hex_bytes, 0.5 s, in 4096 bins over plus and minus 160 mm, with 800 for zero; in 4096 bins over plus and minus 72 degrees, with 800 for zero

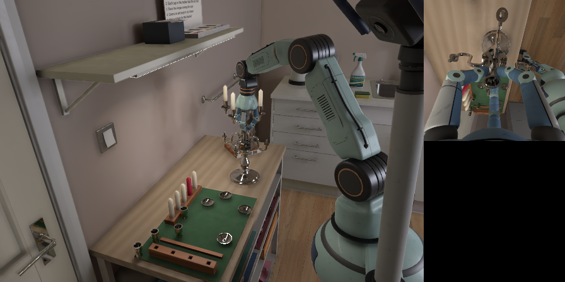R 123 522 1211, -3 100 1, 65 3 -76, 21, tips 0 -20 146, 13 6 146, -19 10 146. Base. Camera 775, -2 43 90, 100 4 0

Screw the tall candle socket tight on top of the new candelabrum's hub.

8267F281A803803816F508008008008157F6803800800800800800800
